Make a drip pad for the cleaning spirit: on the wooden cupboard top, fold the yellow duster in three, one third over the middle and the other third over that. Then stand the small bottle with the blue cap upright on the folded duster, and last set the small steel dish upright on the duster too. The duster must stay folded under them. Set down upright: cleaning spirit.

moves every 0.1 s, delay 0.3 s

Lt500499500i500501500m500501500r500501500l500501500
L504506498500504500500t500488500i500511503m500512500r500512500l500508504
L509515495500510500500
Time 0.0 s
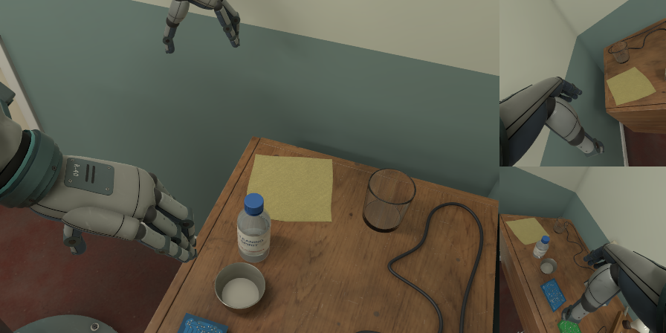C547 R469605318499600500599501517093t515490622i521603619m504605623r487605619l472601598e378550258 L480615425500600500401500484093t515510622i521397619m504395623r487394619l472398598e392538374

L514521494500515499500t500489500m500512500r500511500
L516524493500517499500t500488500i500508502m500511500r500510500l500505502e516497532
L516525492499518499500t500489500i500518501m500512500r500511500l500506502e523502524
L516525491500518499500t500490500m500512500r500511500e528506516
L516525491500518499500t500493500m500512500r500511500l500504502e530509512
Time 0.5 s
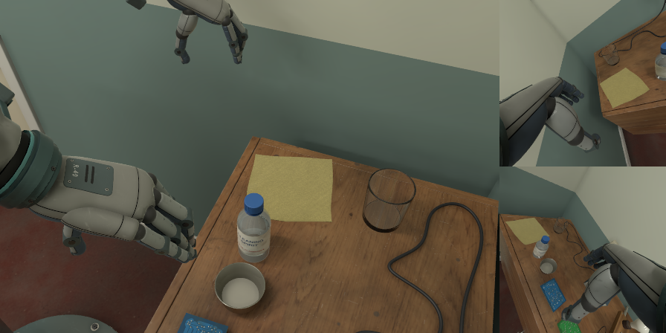C547 R469605318499600500599501516093t515490622i521603619m504605623r487605619l472601598e378550258 L483620423500600500400500497077t515499622i521407622m504407623r488406620l472406602e394537382

L515524492500517499500t500495500i500508500m500511500r500511500l500503501e530510512
L516525493499517499500t500495500i500505500m500506500r500505500l500504502e528511517
L516525493499518499500t500495500m500504500r500506500l501508502
L516525493500518499500t500493500
L515524492500517499500t500499499i500503499m500503499l500510502
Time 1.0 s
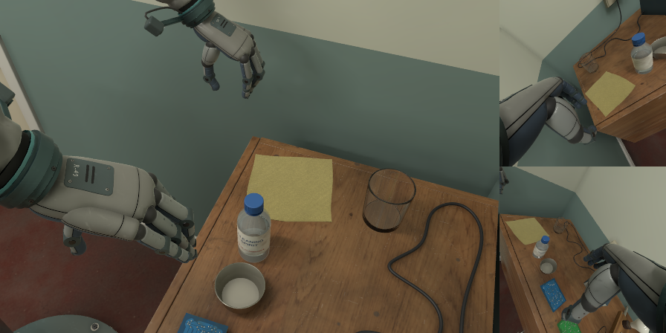C547 R469605318499600500599501516093t515490622i521603619m504605623r487605619l472601598e378550257 L493635418501600499406502534044t515485622i521426623m504426623r488424620l472413605e409540391

L515524491500517499500t501488497i500509499m500505499
L516524492500518499500t500497499i500502500m500501500l500505501
L516524492499518499500t501487497i500505499m500503499
L515523492499516499500t499502502i500494501m500497501
L512519494500513499500t499503501
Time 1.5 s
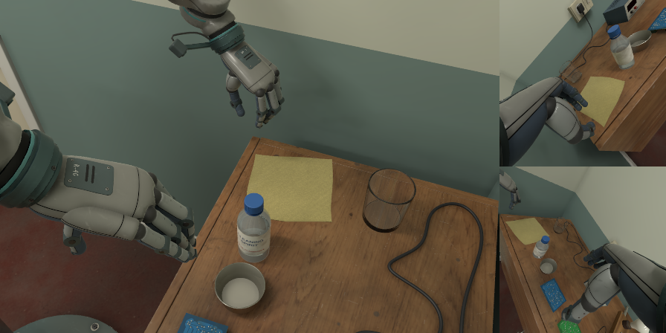C547 R469605318499600500599501516093t515490622i521603619m504605623r487605619l472601598e378550258 L502649414502600498423503563028t516476621i521434622m504431622r488428620l472425608e423548403

L508513496500509499500t499506502m500497501
L504507498500505500500i500498500m500499500
hold
hold
hold
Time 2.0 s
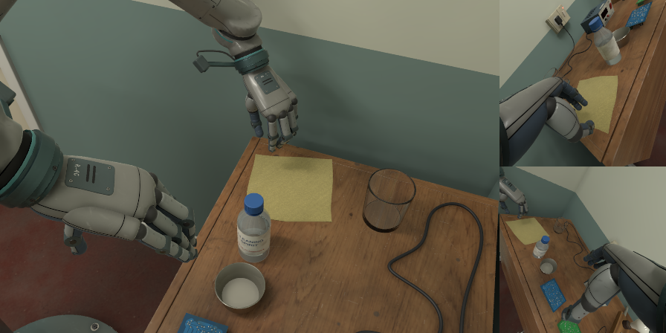C547 R469605318499600500599501516093t515490622i521603619m504605623r487605619l472601598e378550258 L508659410502600497441504580032t515476622i521429623m504429623r488428620l473426608e433559409

L500501500
L499509500
L497518500
L496521501
L497519500500500499500
L498515500
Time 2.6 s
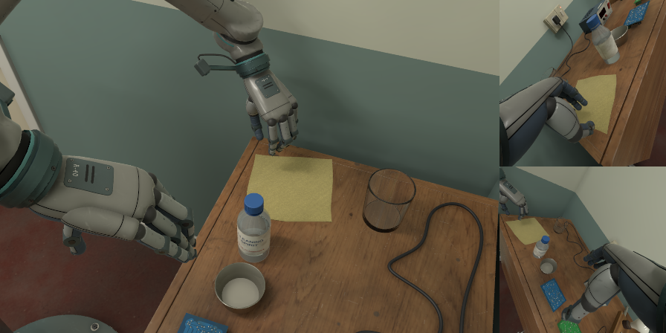C547 R469605318499600500599501516093t515490622i521603619m504605623r487605619l472601598e378550258 L508662410502600497441504581033t515476622i521429623m504429623r488428620l473426608e434560410

L499511500
L500506500
hold
hold
L500500500
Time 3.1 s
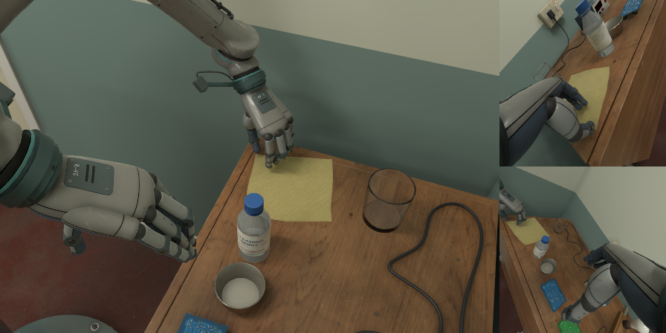C547 R469605318499600500599501516093t515490622i521603619m504605623r487605619l472601598e378550258 L507671410503600497441504581033t515476622i521429623m504429623r488428620l473426608e437564413

hold
L500502500
L500503500
L500503500
L500503500
L500504500
L500504500
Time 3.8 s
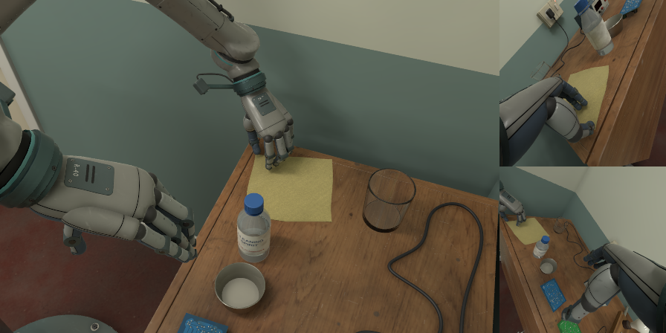C547 R469605318499600500599501516093t515490622i521603619m504605623r487605619l472601598e378550258 L507671410503600497441504581033t515476622i521429623m504429623r488428620l473426608e437565413

L500504500
L500504500
hold
hold
hold
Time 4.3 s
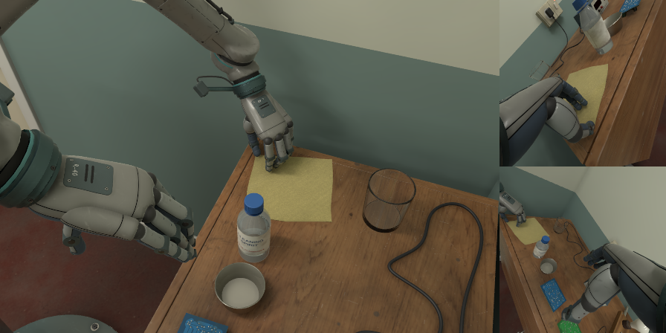C547 R468605318499600500599501516093t515490622i521603619m504605623r487605619l472601598e378550258 L507673410503600497441504581033t515476622i521429623m504429623r488428620l473426608e438566413

L500504500
hold
Li500501500r500504500l500505500
L500504500499500500500t501494499i500503500m500502500r500506500l500507500
L500505500498500499500t501489497i500506499m500503499
Lt502483496i499509499m500505499
L500504500498500499500t501488497i500506499r500502500l500502500
L500502500498500499500t501489497i500507499m500504499
L500502501498500499500t501492498i500506499m500505499r500503500l500503500
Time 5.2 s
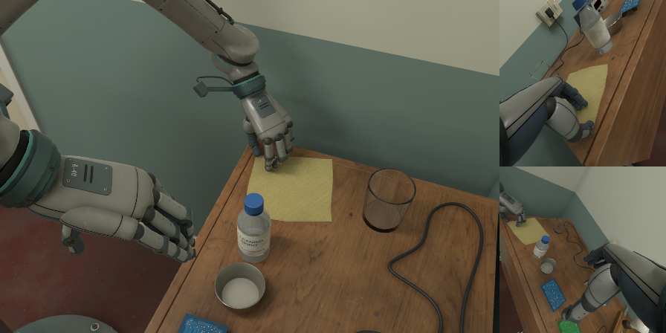C547 R468605318499600500599501516093t515490622i521603619m504605623r487605619l472601598e378550258 L507673410504600496441505581028t515474621i521431623m504430623r488433620l473432608e438566414

L499503501498500499500
L499503501498500499500t501495499i500504499m500504500r500504500l500503500
L500504500498500499500i500505499m500503500l500503500
L500504500t500497499m500503500r500503500l500503500
L499504501499500499500t500496499i500505499r500503500l500503500
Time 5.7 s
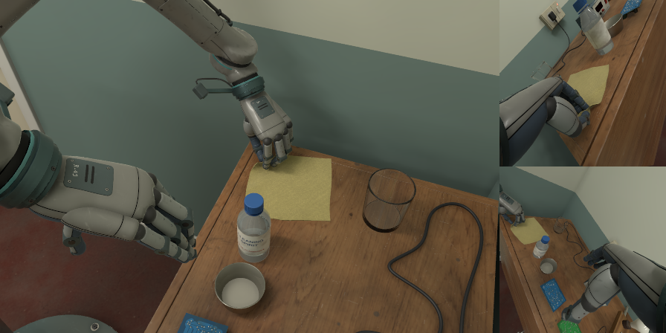C547 R469605318499600500599501516093t515490622i521603619m504605623r487605619l472601598e378550258 L507674410506600493441509580003t517457617i521440622m504437621r488437620l473435608e438567417

Lm500503500
L499504501499500500500t500495499i500506499l500502500
Lm500503499r500502500
L500505501t500494498i499507498m500503499l500502500
Lt500493498i499508498m500505500r500503500l500503500
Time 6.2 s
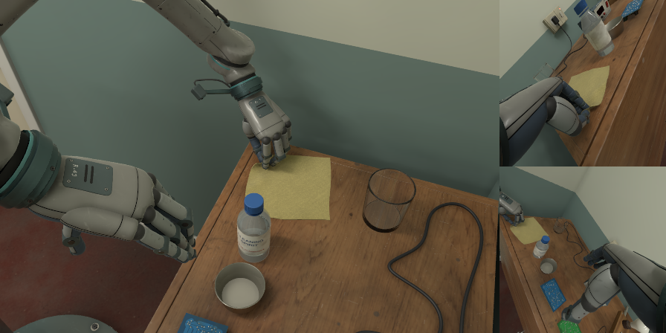C547 R468605318499600500599501516093t515490622i521603619m504605623r487605619l472601598e378550257 L507674410508599490442513580001t517456617i521441622m504439621r488441620l473439608e437567419

Lm500505500
hold
L499505501t500492497i500510497m500505499r500502500l500502500
hold
L500504501501499502500
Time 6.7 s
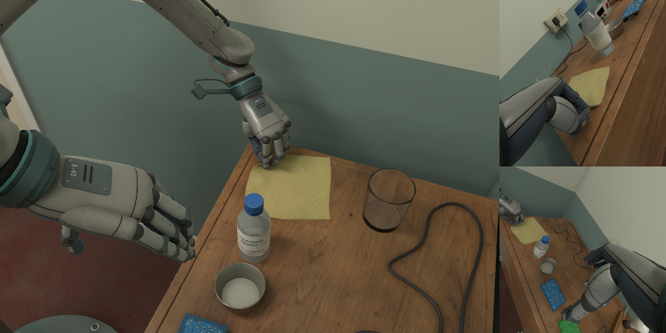C547 R468605318499600500599501516093t515490622i521603619m504605623r487605619l472601598e378550258 L507674410509599489442514580000t517455618i521441622m504441622r488444620l473443608e437568420

L501495499505499505500
L502486496509499508500t500492497
L507484488507497506500
L510487483503494502500
L511491482501491500500
L514495484500489500500m500502499
